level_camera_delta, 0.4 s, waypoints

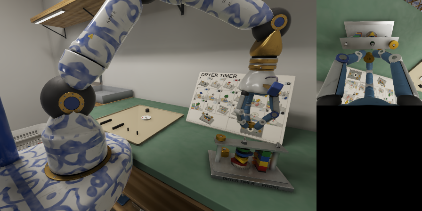R 267 168 387, 0 100 1, -71 -1 70, 22, tips 0 -18 147, 15 8 146, -18 11 147. Base. Camera 320, 0 29 96, 100 0 0

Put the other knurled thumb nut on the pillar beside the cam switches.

R562506468500462499485t500506497i495497498m508494496 B500500499
